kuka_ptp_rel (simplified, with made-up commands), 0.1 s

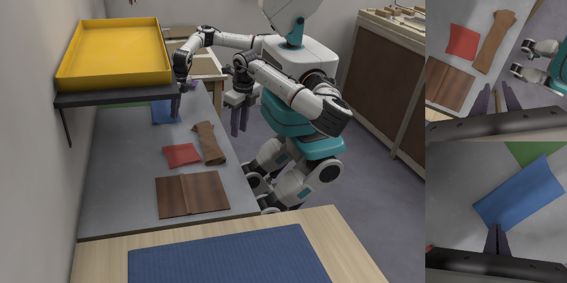R joints 96 28 -93 91 -93 86 -72, 526 -108 30, 16 0 -99, -69 -71 -11, 2. L joints 118 64 -92 122 116 -98 5, 343 245 142, 0 -9 -100, -83 -55 5, 35. Torso joints 211. Base. Camera 657 1172 756, -19 -80 -56, -97 22 1

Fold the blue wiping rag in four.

R: PTP_REL {A1 1.28, A2 1.10, A3 -1.17, A4 1.13, A5 0.36, A6 -0.81, A7 -3.24}
R: GRIP(10.4)
L: PTP_REL {A1 0.08, A2 -0.02, A3 0.05, A4 0.00, A5 0.08, A6 -0.06, A7 0.04}
